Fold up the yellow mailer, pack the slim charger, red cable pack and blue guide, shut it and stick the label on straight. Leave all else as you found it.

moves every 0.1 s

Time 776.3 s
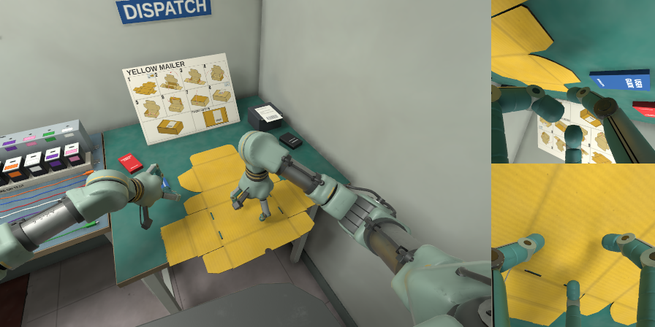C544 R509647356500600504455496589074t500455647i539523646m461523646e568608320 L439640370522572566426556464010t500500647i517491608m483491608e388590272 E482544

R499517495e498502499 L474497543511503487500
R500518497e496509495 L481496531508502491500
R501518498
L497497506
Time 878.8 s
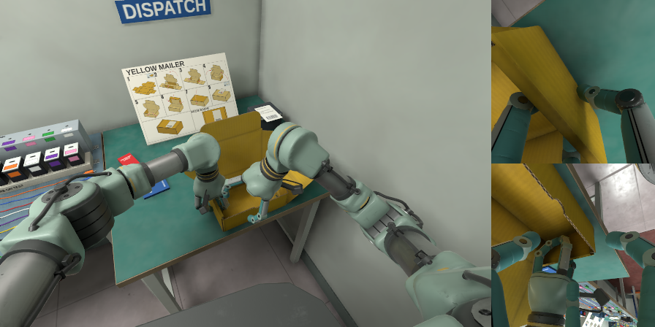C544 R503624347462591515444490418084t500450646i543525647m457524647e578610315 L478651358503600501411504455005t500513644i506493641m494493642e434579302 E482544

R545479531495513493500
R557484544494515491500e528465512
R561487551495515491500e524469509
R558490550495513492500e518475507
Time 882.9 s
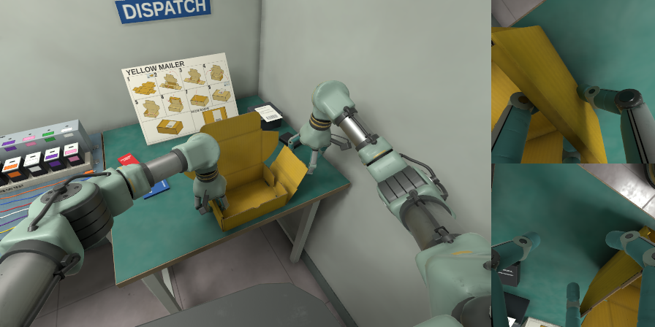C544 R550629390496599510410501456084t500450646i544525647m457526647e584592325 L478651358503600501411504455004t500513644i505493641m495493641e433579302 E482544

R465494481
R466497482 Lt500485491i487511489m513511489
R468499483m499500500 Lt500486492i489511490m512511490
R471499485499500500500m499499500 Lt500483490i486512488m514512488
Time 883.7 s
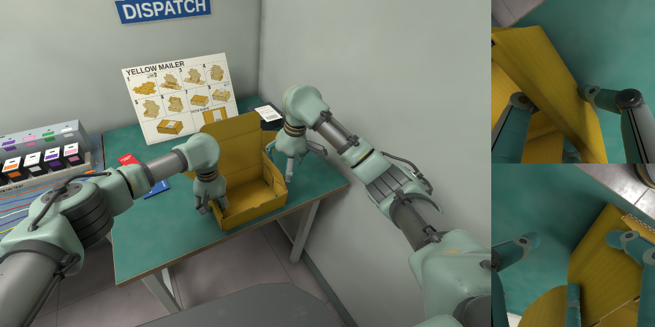C544 R532629381497600508410501456084t500450646i544523647m456525647e579593327 L478651358503600501411503455004t500513644i505493641m495493641e433579302 E482544

R475502488496500498500 Lt500479487i482514484m519514483
R474504487496500498500i500504500
R475506488496500499500 Lm518514484
R478509489496501499500i501507500m500503500
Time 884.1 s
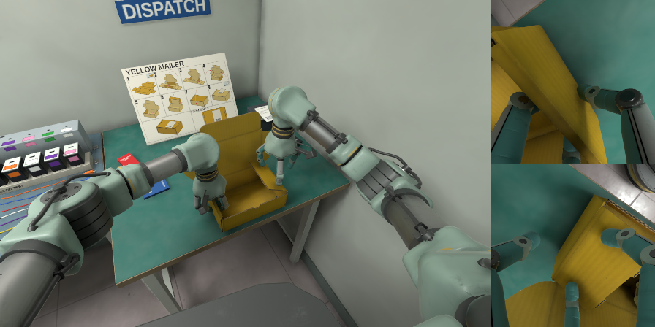C544 R525630378499600504410501456081t500450646i543519646m457524647e574592329 L477651358503600501411503455004t500513644i505493641m495493641e433579302 E482544

R484510492496501499500i502508500m500503500
R490508494i501509500m500501500
R495504496499500499500i501508500
hold
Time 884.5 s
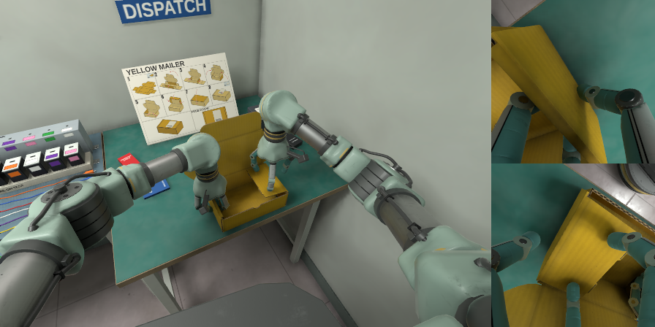C544 R521633376500600500410500456085t500450646i543528646m457525647e571592329 L478651358503600501411503455004t500513644i505493641m495493641e434579302 E482544

Ri500499500
Ri500496500
Rm500501500
R499500499t500504500i497496500m504499500
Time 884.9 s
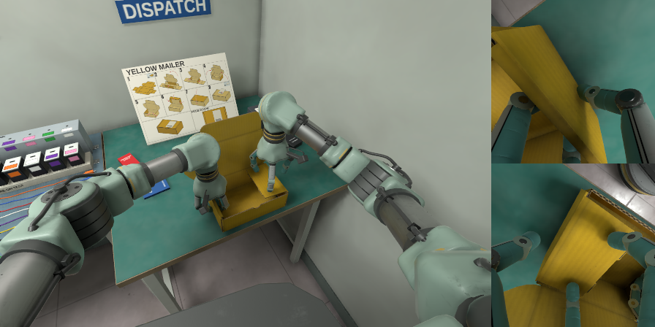C544 R521633376500600501410501456085t500450646i544526646m457524647e571592329 L478651358503600501411503455004t500513644i505493641m495493641e434579302 E482544

R498503499t500512500i490493500m511495500
R496506500t500512500i490494500m511494500
R495510500t500512500i490494500m510494500 Lt500482489i484513486m516513486
R495511500t500512500i490494500m510494500 Lt500486492i488510490m512510490
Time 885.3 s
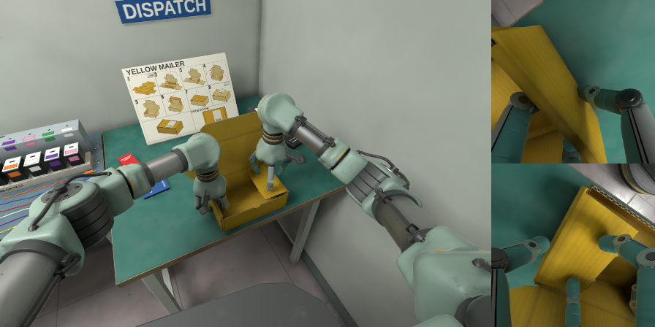C544 R520635376500600501410500456062t500462647i534520646m465520647e570593329 L478651358503600501411503455004t500513644i505493641m495493641e434579302 E482544

R497513501t500505500i490494500m511494500 Lt500487493i490510492m511510491
R498513501t500501500i500500501m501500500e488512495 Lt500485493i489510491
R498516500t500506498i496498498m505497498 Lt500486493i490509492m510510492
R498515500t500507498i496498498m504498498 Lt500485492i488510491m512510490
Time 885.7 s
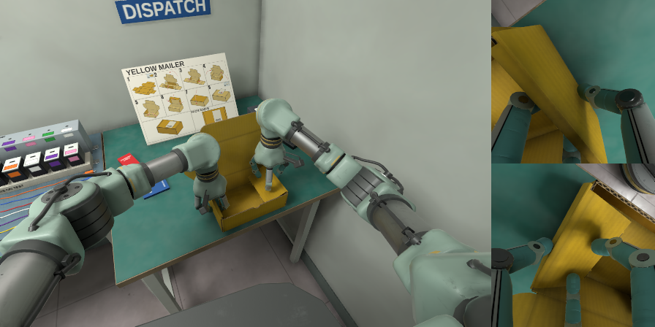C544 R519639377501600501410501456050t500466647i528516646m472516646e567597328 L478651358503600501411503455004t500513645i506494641m494493642e434579302 E482544

R499515501t500511497i491495497m509495497 Lt500482490i486512488m515512488
R500514501t500512497i492495498m508495498 Lt500480488i483513485m517514485
R501514502i493495498m507495498 Lt500479487i482514484m518514483
R501513502t500511497i494496498m506496498
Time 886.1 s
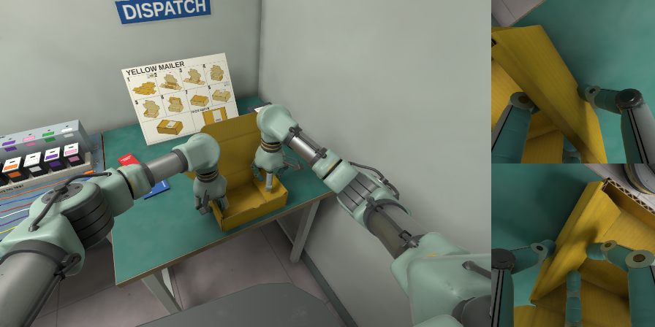C544 R520643378501600501410501456036t500471646i520513644m480513644e566599327 L478651358503600501411503455004t500513644i505494641m495493641e434579302 E482544

R500513502500499500500t500512497i493495498m507495498
R499511502500499499500t500512497i493495498m506495498 Lm518514484
R499511501501499498500t500512497i493495498m507495498
R498510500501500498500t500513496i493495497m506495497
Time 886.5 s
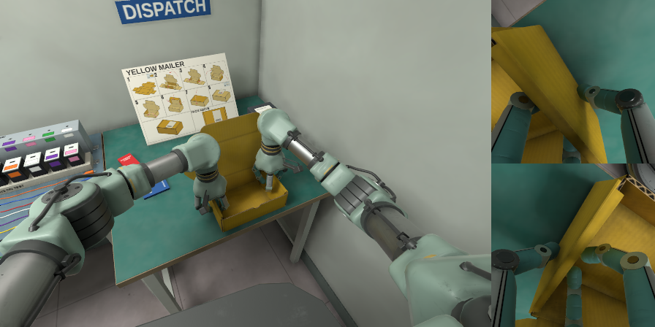C544 R521647380502600501410502455024t500475645i514511642m486510642e564601326 L478651358503600501411503455004t500513644i505494641m495493641e434579302 E482544

R499511499501500498500i495495498
R499512499501500498500t500509498i500496500m499497501 Lt500484492i487511490m513511490
R499511498501500498500t500506499i505498502m494498503 Lt500487493i490509492m510510492
R499510498t500504499i508499503m491499504
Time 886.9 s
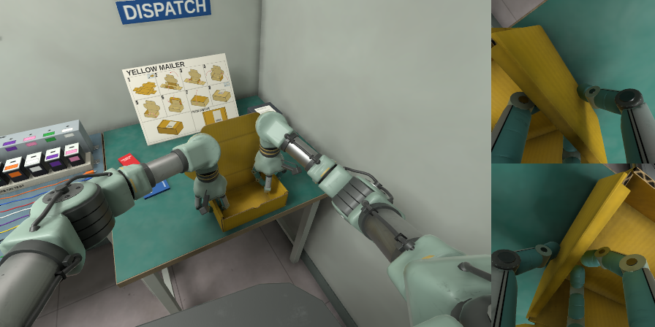C544 R520649381504600502411505456023t500474646i511513642m489512642e563601326 L478651359503600502411504455004t500513644i505493641m495493642e434579302 E482544

R500507498t500504499i509499503m490499503
Rt500503500i509499503m491499503
Rt500503499
Rt500502500i506498502m494499502
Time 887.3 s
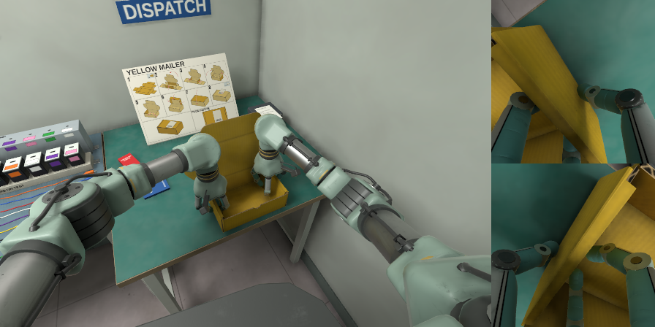C544 R520650380505600503411505456034t500473647i519515645m481515645e563602325 L478651358503600501411504455004t500513644i506493641m495493642e434579302 E482544

Ri505498501
Rm496498501
Rt500504499i501497500m500497500
R502499499t500513495i490490495m511491495
Rt500522490i478484488m522484487
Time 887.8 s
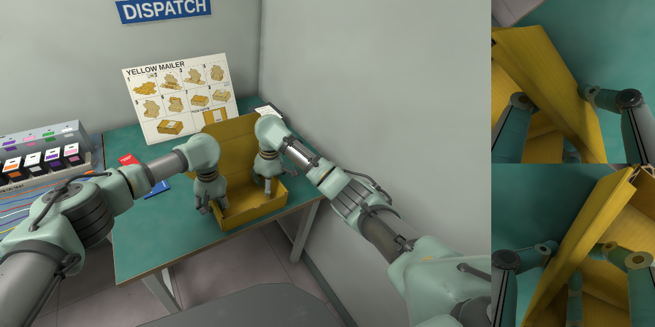C544 R520651380505600503411505456037t500473647i521516646m479516646e563602325 L478651358503600501411504455004t500513644i506493641m495493642e434579302 E482544

R503498500t500526487i474481483m526481482
R503497500t500527486i477482484m522482484 Lt500484491i487511489m513511489
R503496500500500501500t500527486m515485488 Lt500481489i484513486m516513486
R501496500499500502500t500524487i486488489m514489490 Lt500479488i482514484m518514484
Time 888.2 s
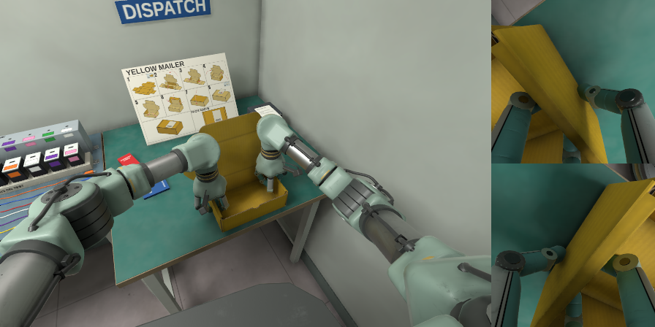C544 R522651380505600502411506456004t500484643i506504638m495504637e564602325 L477651358503600501411503455004t500513644i506494641m495494641e433579302 E482544

R500496500498500504500t500521489i485491490m514491491
R501497500498500504500 Lm518514484
R501497500498500505500t500522489i484489489m515490490
R502497500498500506500t500523487i483488487m516489488
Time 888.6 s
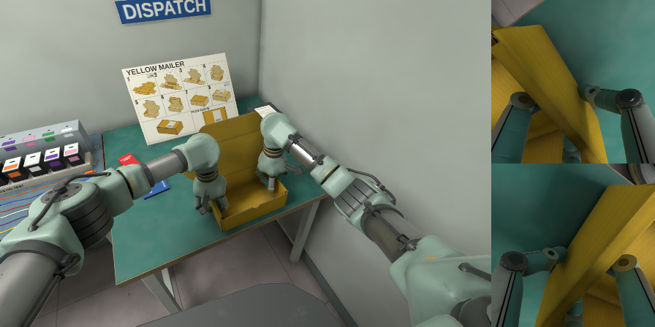C544 R523650381501600500410501456004t500485644i505505640m495505639e565602325 L478651358503600501411503455004t500513644i505494641m495494641e434579302 E482544

R502497500497500506500m517488487
R503497500497500506500
R502497500497500506500i482487486 Lt500481489i484512486m516513486
R502497500497500506500 Lt500487493i490509492m510509492
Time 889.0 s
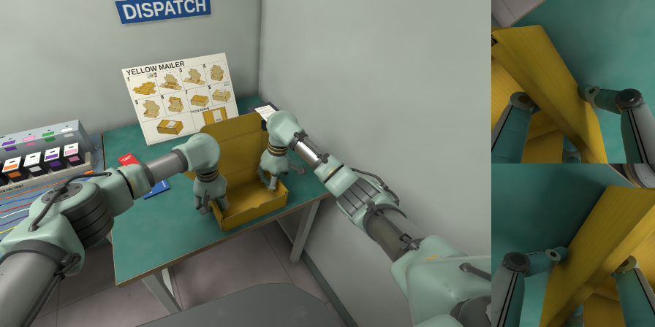C544 R523650381494600497411494456004t500486644i505506640m495506640e566601325 L478651358503600501411504455004t500513644i505494641m495493641e434579302 E482544

R502498499497500506500t500522487i482487485
R502498499497500507500
R502498499497500507500
R502498499497500507500
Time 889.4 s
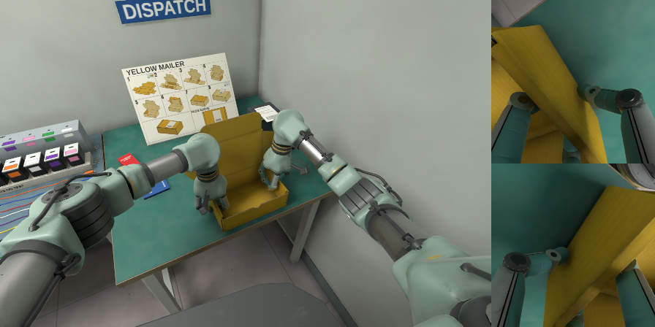C544 R524650381488599494411486456004t500487644i505507641m495507640e567601325 L478651358503600501411504455004t500513644i506493641m495493642e434579302 E482544

R501497499m518486485
hold
Lt500484491i487511489m513512489
Lt500485492i488511490m512511490
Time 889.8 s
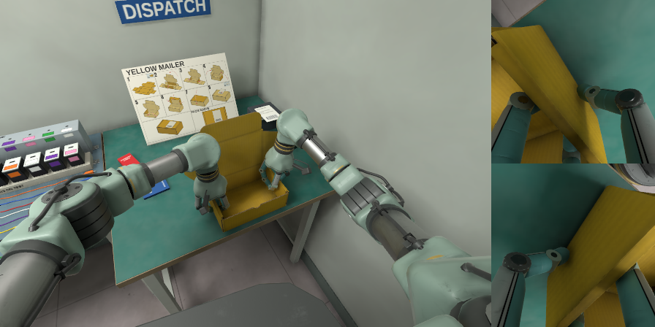C544 R524650381484598492412482456005t500487644i505507641m495507641e568601325 L478651358503600501411504455004t500513644i505493641m495493641e434579302 E482544

Lt500484492i487511489m513512489
Lt500482490i484513487m516513487
Lt500480488i482514484m518515484
hold
Lt500483491i485512488m516512488
R500498498501500498500 Lt500494498i494504497m506504497
R499498498503500495500 L500498499t500501500i501500500m499500500
R499498498504500493500 L501498499t500502500i502499500m498499500
R498498498504500492500 L501495498t500503500i503499500m497499500
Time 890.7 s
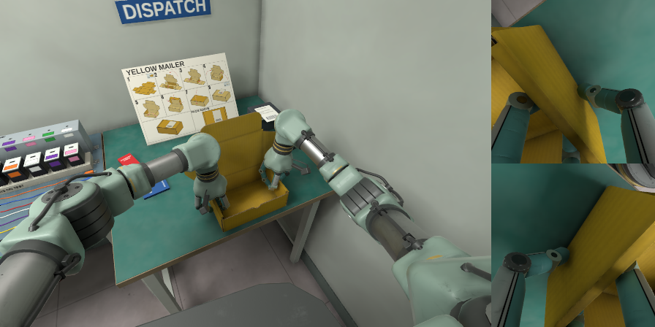C544 R524650381488599494411487456005t500487644i505507641m495507641e568601325 L478651358503600501411504455008t500515645i507491642m493491642e434579302 E482544

R498498498504500493500e490502501 L502481496t500504500i503499500m497499500
R498498498503500494500 L503465493501500499500t500515501i515494503m485494503
L504448491t500520502i523490504m477491504
R499498498501500498500 L506441488501501499500t500517501
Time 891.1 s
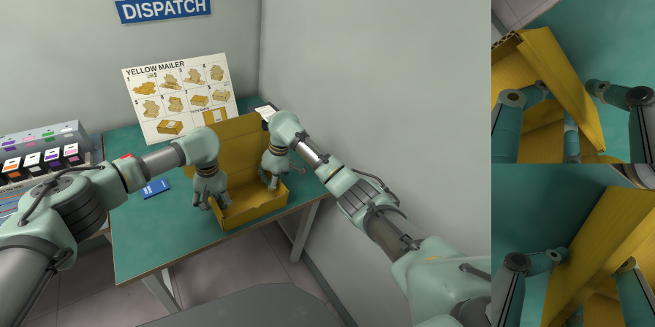C544 R524650381494600498411494456004t500487644i505507641m495507641e566602324 L479645357504600502411504454026t500524646i515488644m485488644e431575302 E482544

L510447487503504499500m487495502
L516459487505507500500i506498501
L528472488509511500500
L541480489513515501500t500501500
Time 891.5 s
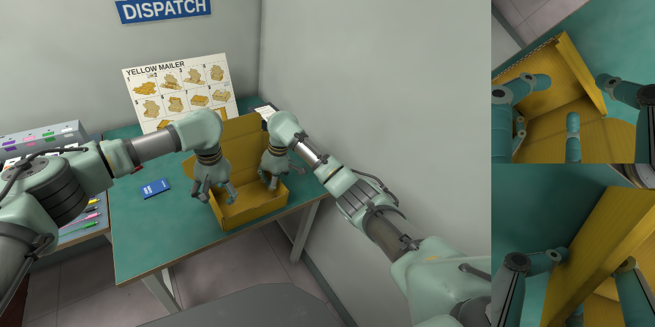C544 R524650381496600498411495456004t500487644i505507641m495506641e566602325 L483629354504600507409507460058t500537646i532481646m468482647e428566303 E482544

L554485491516517502500
L561489493517519502500
L561494497517518502500
L558499500516518502500m499500500
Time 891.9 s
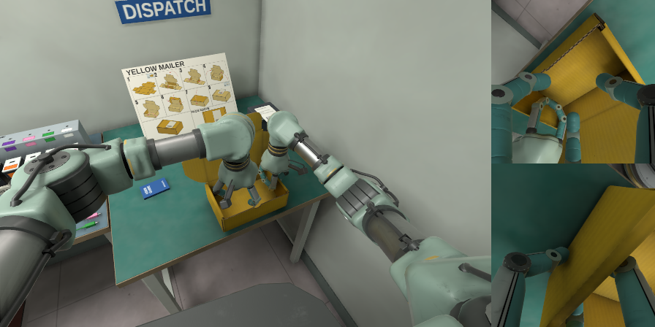C544 R524650381496600498411495456004t500487644i505507641m495506641e566602325 L501625353505597523403510480059t500538646i532481647m468481647e436565305 E482544

L554507503515517501500
L551514506515516501500
L545519508514516501500
L537520509514515501500
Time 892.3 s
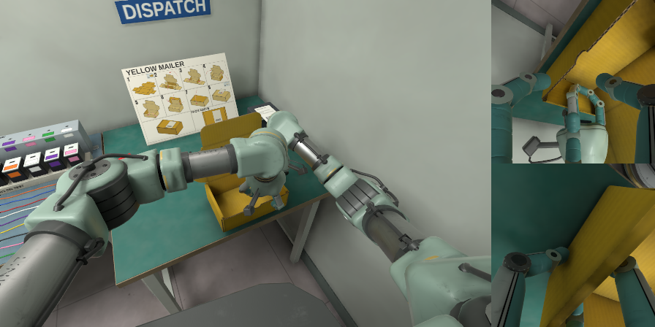C544 R523650381496600498411495456004t500487644i505507641m495506641e565602325 L517629355509593537400510499059t500538646i532481647m467482647e448571305 E482544

L526518510510511500500
L516514509
L508510507
L503505505
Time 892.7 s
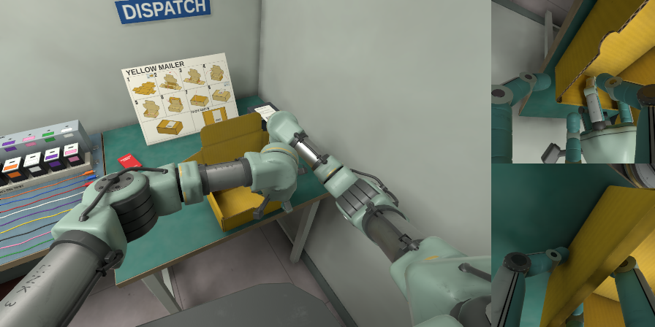C544 R523650381496600498411495456004t500487644i505507641m495506641e565602325 L525634359512589543401509509059t500538646i532481647m467481647e453576304 E482544

L500503502
hold
hold
hold
L499500498500501500500
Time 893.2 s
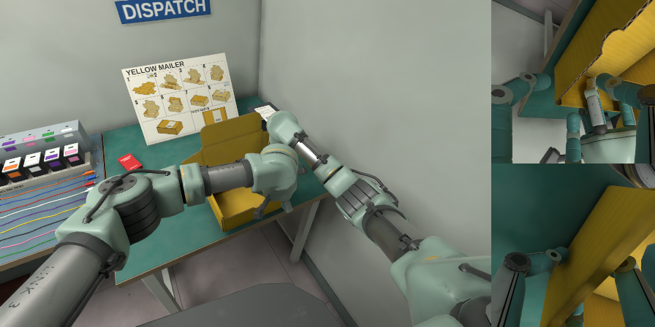C544 R523650381496600498411495456004t500487644i505507641m495506641e565602325 L525635360512589543401509510059t500538646i532481647m467482647e454576304 E482544

L499503497
L498506497500502500500
L498507496
R500498498500500499500 L497508497
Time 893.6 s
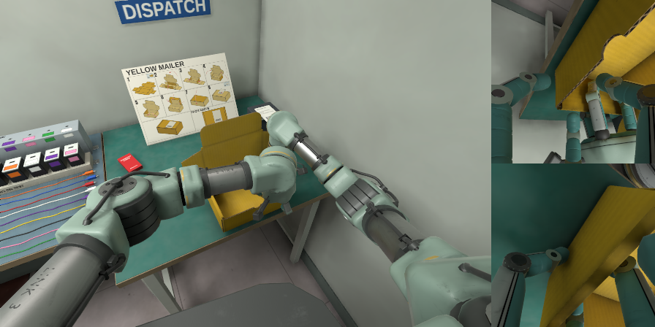C544 R523650381496600498411495456004t500487644i505507641m495506641e565602325 L525637359513589543401509511059t500538646i532481647m467482647e454578303 E482544

L497509497
R500499498501500498500 L497510497
R499499498501500498500 L496512497
R499499498502500498500 L496513497
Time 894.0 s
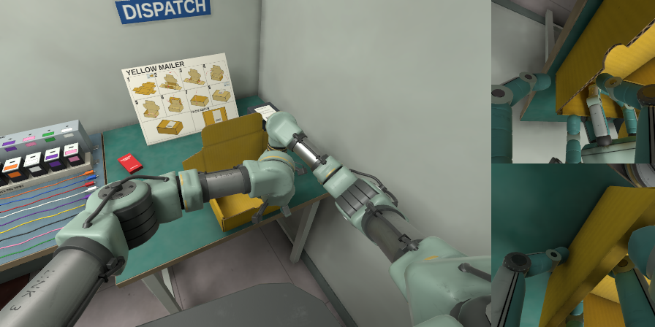C544 R524651381497600499411497455004t500487644i505506641m495506641e565602325 L525639359514589544401510512062t500538646i532481647m463480647e453579303 E482544

R499499498501500498500 L495514497m505502500
R499500498501500498500 L495515498m508503500
R499501498501500498500 L495515498m511505500
Lm514507500
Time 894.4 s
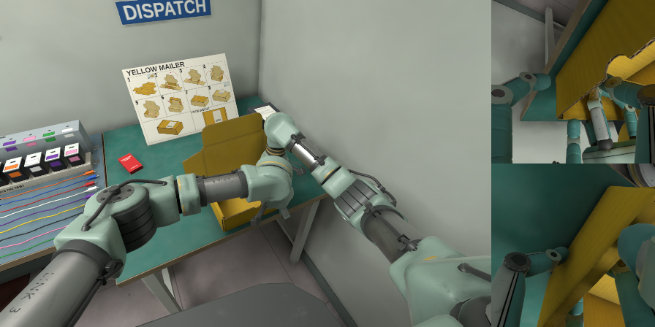C544 R524651382499600500410499455004t500487644i505506641m495506641e565602325 L524641359515588546401511512067t500538646i532481647m457476646e452581303 E482544

Lm517508500
Lm520509499
L496512500496499503500m522510499
Lm524511499
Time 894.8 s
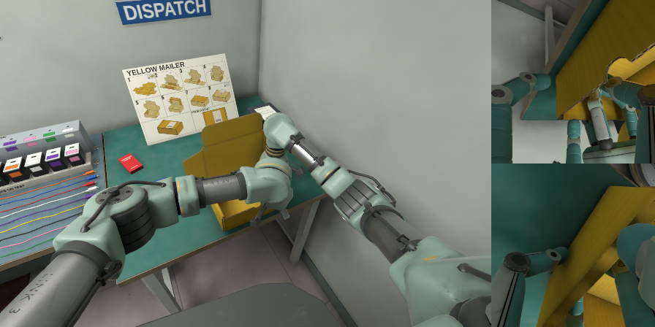C544 R524651382500600501410500455004t500487644i505506641m495506641e565603326 L524641359516587547401511513067t500538646i532481647m457476646e451582303 E482544

Lm525511498
L496511499m527512497
L497503500m528513497
L498494500m529513496
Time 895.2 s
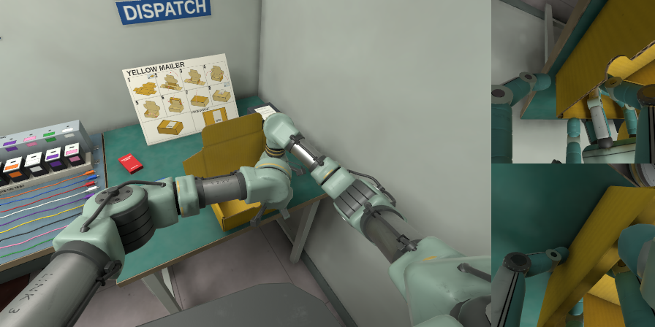C544 R523651382500600501410500455004t500487644i505506641m495506641e564603326 L524640359516587547401511513065t500538646i532481647m459477647e451582303 E482544

L499489500m530514495
L500487499m528514493
R500500498500500499500 L500490498m524513493
Lm510506496
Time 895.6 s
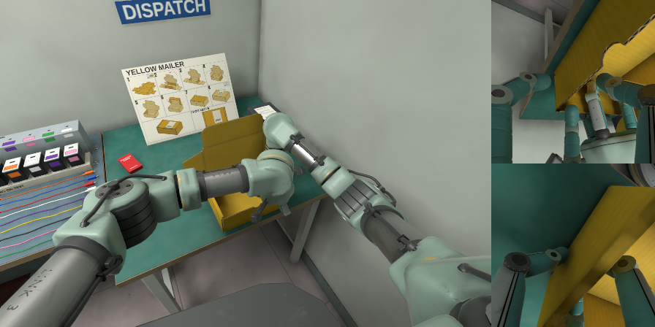C544 R523651382500600500410500456004t500487644i505506641m495506640e564602325 L524637359514589544401509512046t500538646i532481647m485489643e452578303 E482544

L500497498m487494503
L499500498m481491504
L498504498m483492503
L498507498
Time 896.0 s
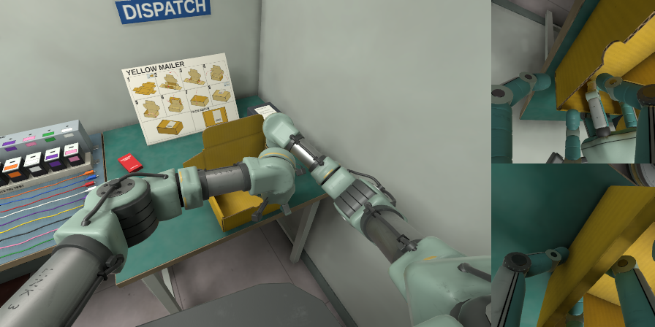C544 R523651382500600500410500456004t500487644i505506641m495506640e564602325 L524637359513589543401509511056t500538646i532481647m471483646e453578303 E482544

L497510498
L497511498
L496512497
L497511497
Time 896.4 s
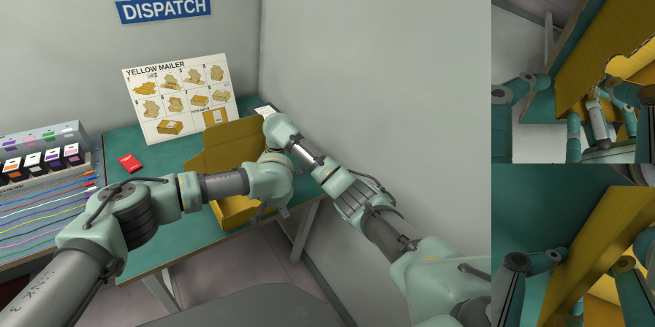C544 R523651382500600500410501456004t500487644i505506641m495506640e564602325 L523641359513589543401509511059t500538646i532481647m468483646e453580303 E482544

L497510497m499498501
L497508498
hold
hold
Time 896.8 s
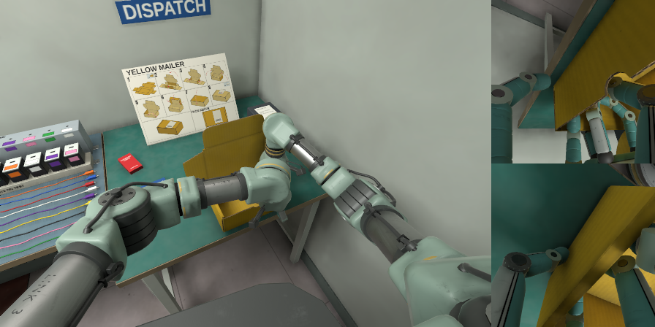C544 R523651382500600500410501456004t500487644i505506641m495506640e565602325 L523644358513589543401509511059t500538646i532481647m467482647e452582302 E482544

Lm500498500
hold
hold
Rt500511494i490493493m509493493 L501491497t500508500i508496500m492493500
Rt500501500i499500500m501500500 L502483495t500513500i511494500m486490500
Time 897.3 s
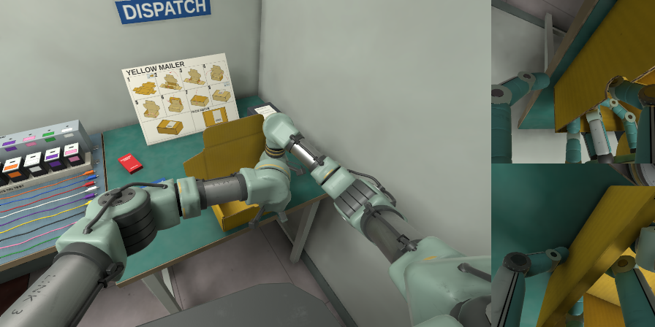C544 R524651382500600500410501456005t500486645i506506641m495506641e565602325 L523643358513589543401509511067t500542646i536479647m465480647e452583302 E482544

Rt500499500i501501500m499501500 L503474493t500511500i510494500m485489499
Rt500498500i502501500m498501500 L503469491m487491499
Rt500497500i503501500m497502500 L502466489m492493499
R499498498t500491500i509504502m491504502 L501463487m500501500
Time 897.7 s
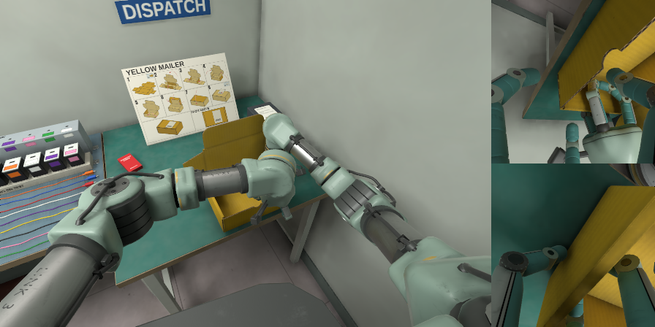C544 R523652381500600500410501455011t500483645i508508642m492509641e564603324 L524634355513589543401509511089t500550646i543475647m451470646e451578303 E482544

R500489497t500481501i520509504m479509504 L498466486499499500500m505504501
R501478496t500475501i527513504m473513505 L495470485498497500500
R502461495t500475501i527514503m473513503 L489476485495494500500
R503449494m479510501 L484480483494492500500
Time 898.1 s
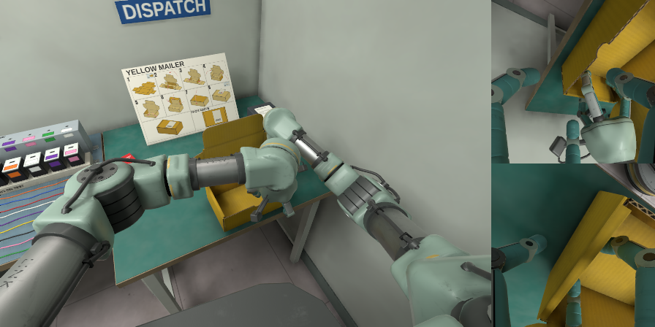C544 R524645381500600501410501456071t500455646i536522647m464522646e566601325 L522626351512590541401509508085t500550646i543475647m456474647e449571305 E482544

R504442492i511505500m487506500 L477482482493490500500m501501500
R505441490500501500500t500497500 L472483479492490500500
R507447484500506500500m499501500e528459513 L465484476492490500500
R509453476501511501500 L460485473492490500500
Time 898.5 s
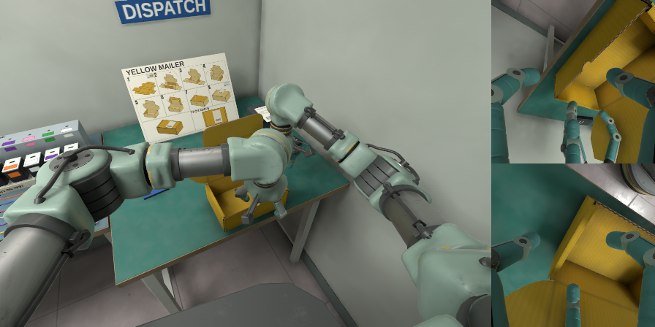C544 R526627378500600501409501458085t500450646i543525646m455526646e573589330 L513621345508593535401510496085t500550646i543475647m456475647e442565306 E482544

R512460464501515501500 L454486470492490501500
R514464451501517501500 L448486467492490501500
R517467439501518501500 L443487464491490501500
R518471432501518501500 L437488462491490500500
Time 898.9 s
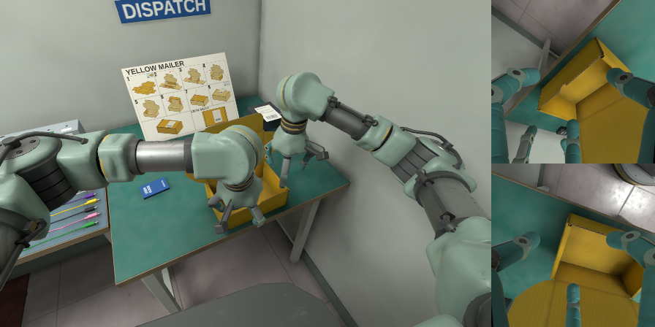C544 R530616363500600504403501475085t500450647i544525646m456526646e588578329 L497617335504596528402509485085t500550646i543475647m456475647e428557305 E482544

R515479442500515501500 L430489460491490500500
R510486458e523487491 L424490458492490500500
R505493477499505500500 L418492455492489500500
R501496489 L415493455492490500500e425490457
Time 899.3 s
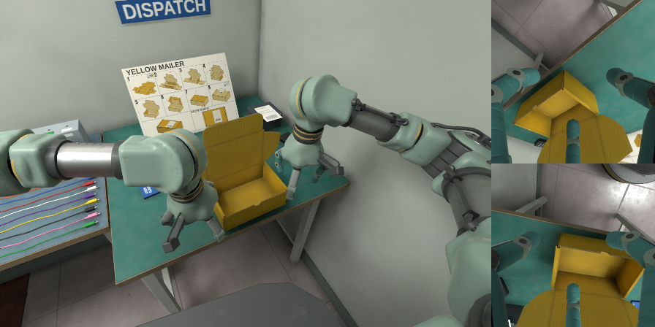C544 R533612351499600504401500485085t500450647i544525646m456526646e598571326 L477614324502598521404508475085t500550646i543475647m456475647e407551298 E482544

L422494458492491500500e432493455
L433495464494493500500e442496456
L443496469495494501500e452497459
L447497472495495501500e458498459
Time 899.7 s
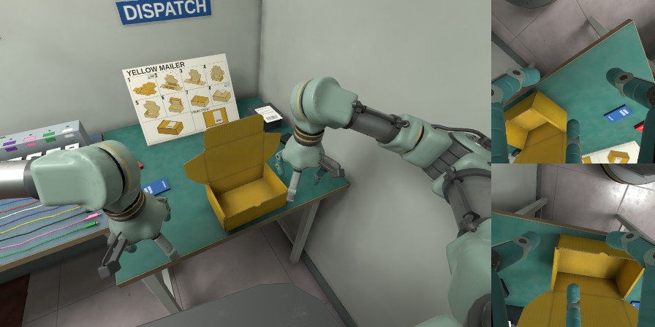C544 R534612350500600504401500486085t500450647i544525646m456526646e599571326 L453613311501599514406505465085t500550646i543475647m456475647e388549283 E482544

R500499499 L447497473495495501500e457500455
L445497473496495500500
L443497472496495500500
L443498471496495500500
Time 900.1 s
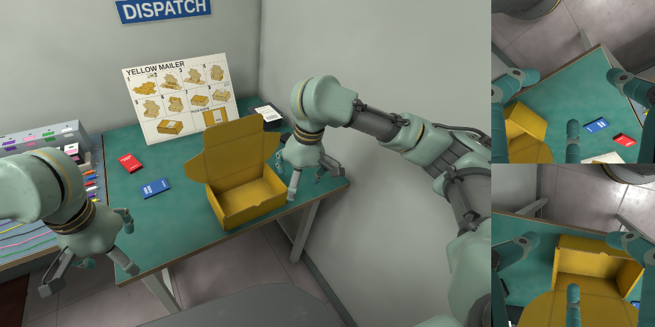C544 R534612351500600504401500486085t500450647i544525646m456526646e598571326 L438612303500600510408504460085t500550646i543475647m456475647e374549268 E482544

L444499471496495500500
L446498473496495500500
L447499474496495501500
L450498476497496501500
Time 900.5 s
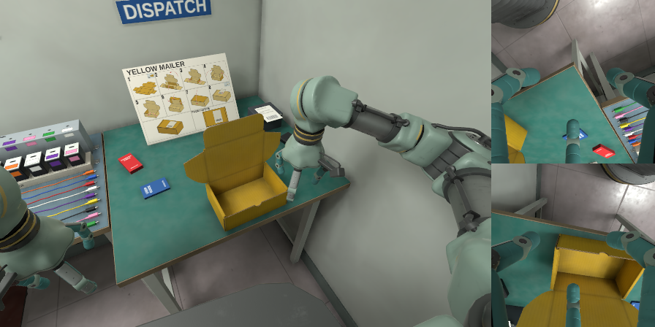C544 R534612351500600504401500486085t500450647i544525646m456526646e599572326 L419612294500600505411502455085t500550646i543475647m456475647e365549250 E482544

L463499482498497501500
L478499489
L492499495
hold
